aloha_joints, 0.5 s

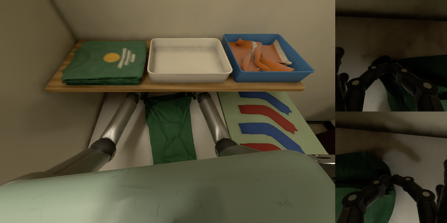R joints 18 7 -7 81 -6 -68 100, 682 -246 807, 50 -5 -86, 4 -100 8, 0, tips 0 -9 146, 23 85 142, 0 8 148, -23 81 144. L joints 27 4 -26 71 -3 -67 112, 708 108 815, 51 1 -86, -10 -99 -8, 0, tips 0 7 146, 23 -78 145, 0 -9 148, -23 -77 145. Torso joints 800. Base. Head -6 59. Camera 123 -8 1511, 51 -6 -86, -11 -99 0
[0.476, 0.066, -0.455, 1.248, -0.054, -1.173, 1.952, 0.00, 0.000, 0.007, 0.146, 0.023, -0.078, 0.145, 0.000, -0.009, 0.148, -0.023, -0.077, 0.145, 0.309, 0.126, -0.130, 1.409, -0.110, -1.180, 1.753, 0.00, 0.000, -0.009, 0.146, 0.023, 0.085, 0.142, 0.000, 0.008, 0.148, -0.023, 0.081, 0.144, 0.800, 0.000, 0.000, 0.000, -0.110, 1.026]

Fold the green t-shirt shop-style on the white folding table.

[0.476, 0.066, -0.455, 1.248, -0.055, -1.173, 1.952, 0.00, 0.000, -0.028, 0.122, 0.023, -0.077, 0.145, 0.000, 0.040, 0.108, -0.023, -0.077, 0.145, 0.265, 0.139, -0.128, 1.509, -0.138, -1.168, 1.793, 0.00, 0.000, 0.025, 0.122, 0.023, 0.085, 0.143, 0.000, -0.040, 0.107, -0.023, 0.081, 0.144, 0.800, 0.000, 0.000, 0.000, -0.110, 1.026]
